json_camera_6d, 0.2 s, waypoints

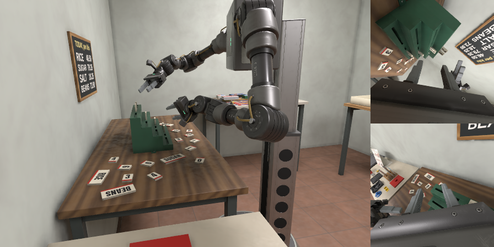R -203 -170 1137, -46 66 -59, -80 -2 60, 47. L -62 -51 1069, -67 11 74, -50 -80 -34, 46. Base. Camera 419, -4 -97 -25
{"right": {"position": [-0.203, -0.170, 1.137], "rotation": [-0.384, -0.749, -0.539, -0.802, -0.018, 0.596], "gripper": 0.047}, "left": {"position": [-0.062, -0.051, 1.069], "rotation": [-0.552, 0.595, -0.584, -0.503, -0.796, -0.336], "gripper": 0.046}, "base": [0.000, 0.000, 0.000]}

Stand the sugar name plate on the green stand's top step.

{"right": {"position": [-0.202, -0.138, 1.146], "rotation": [-0.380, -0.743, -0.550, -0.805, -0.026, 0.592], "gripper": 0.047}, "left": {"position": [-0.060, -0.020, 1.078], "rotation": [-0.555, 0.591, -0.586, -0.500, -0.799, -0.333], "gripper": 0.046}, "base": [0.000, 0.000, 0.000]}
